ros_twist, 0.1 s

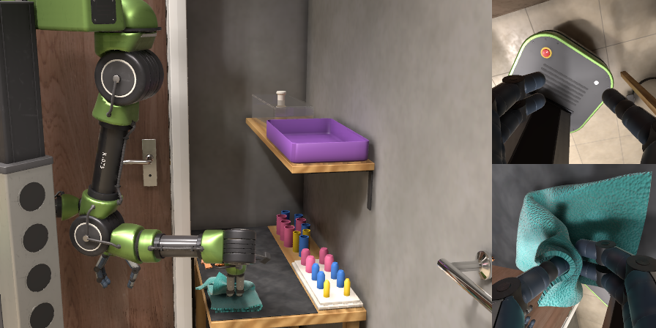R 295 -336 788, 31 30 -90, -66 -61 -43, 2, tips 0 -9 143, 12 10 145, -12 9 144. L 257 60 703, 0 0 -100, 45 -89 0, 56, tips 0 37 145, 12 -36 147, -12 -36 146. Base. Camera -868 -1265 1480, 77 59 -24, 61 -79 0

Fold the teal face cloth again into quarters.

right_twist: {linear: {x: -0.013, y: -0.001, z: 0.003}, angular: {x: -0.37, y: 0.41, z: 0.00}}
right_gripper: {position: 0.000}
right_thumb: {thumb_x: 0.000, thumb_y: 0.000, thumb_z: 0.000}
right_index: {index_x: 0.000, index_y: 0.000, index_z: 0.000}
right_middle: {middle_x: 0.000, middle_y: 0.000, middle_z: 0.000}
left_twist: {linear: {x: 0.000, y: 0.000, z: 0.000}, angular: {x: 0.00, y: 0.00, z: 0.00}}
left_gripper: {position: 0.056}
left_thumb: {thumb_x: 0.000, thumb_y: 0.000, thumb_z: 0.000}
left_index: {index_x: 0.000, index_y: 0.000, index_z: 0.000}
left_middle: {middle_x: 0.000, middle_y: 0.000, middle_z: 0.000}
cmd_vel: {linear: {x: 0.000, y: 0.000}, angular: {z: 0.00}}
